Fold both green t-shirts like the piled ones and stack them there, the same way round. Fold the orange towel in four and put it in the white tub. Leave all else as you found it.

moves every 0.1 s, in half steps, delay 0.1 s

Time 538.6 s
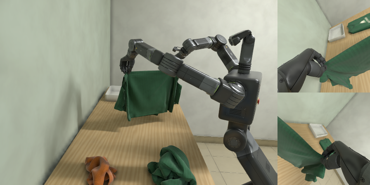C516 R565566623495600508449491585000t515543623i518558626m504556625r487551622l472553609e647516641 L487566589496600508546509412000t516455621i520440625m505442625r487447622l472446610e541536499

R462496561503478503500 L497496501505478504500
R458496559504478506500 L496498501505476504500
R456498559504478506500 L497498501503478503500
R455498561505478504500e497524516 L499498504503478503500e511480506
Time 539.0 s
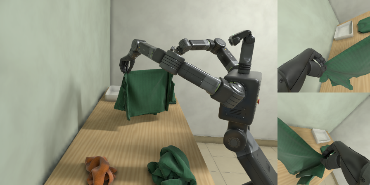C516 R556566636492599509436488576000t516543623i518558626m504556625r487551622l472553609e649522647 L486566589492599510560513421000t516455621i520440625m505442625r487447622l472446610e542534498

R456498559503478503500e493522513 L499496504503478503500
R454496554502478505500e488524511 L499496502503478503500
R449496550502478507500e480526508 L499496502503478503500
R445496548504478506500 L499498502502478505500
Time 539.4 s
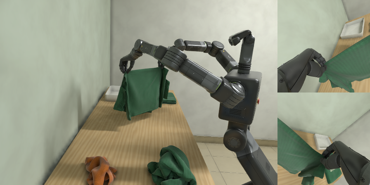C516 R546566649488599510425485564000t516544622i518559626m504556625r487551622l472553609e648527650 L485566590488599511572516432000t516455621i520440625m505442625r487447622l472446610e544530499

R446496547504478506500 L499498502502478505500
R444496544502478505500 L501498503502478505500
R449496542502480505500 L501496503503478503500
R467496527501486504500 L502496501501486503500
